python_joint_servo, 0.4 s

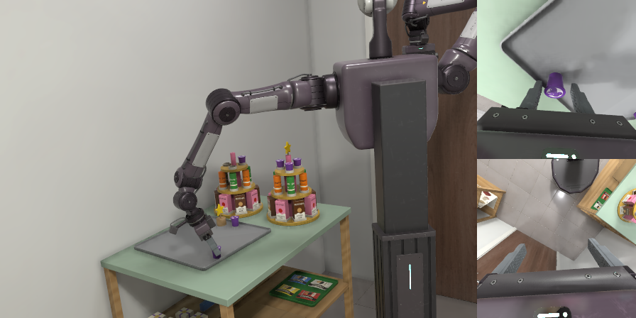R joints -5 144 36 116 -78 58 144, 374 -236 522, 0 0 -100, 0 100 0, 110. L joints 80 108 -146 73 -33 41 -17, 56 599 36, 9 -38 -92, 98 22 0, 50. Torso joints 837. Base. Camera -1534 467 730, 97 1 -23, -1 -99 -10
right.servo_j([-0.091, 2.516, 0.632, 2.025, -1.361, 1.006, 2.513])
right.gripper.move(0.110)
left.servo_j([1.400, 1.893, -2.543, 1.270, -0.578, 0.714, -0.292])
left.gripper.move(0.050)
torso.move(0.837)
base.move(0.000, 0.000, 0.000)

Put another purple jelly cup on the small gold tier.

right.servo_j([-0.088, 2.517, 0.632, 2.025, -1.363, 1.008, 2.512])
left.servo_j([1.278, 1.847, -2.539, 1.291, -0.415, 0.756, -0.179])
left.gripper.move(0.032)
base.move(0.000, 0.000, 0.001)
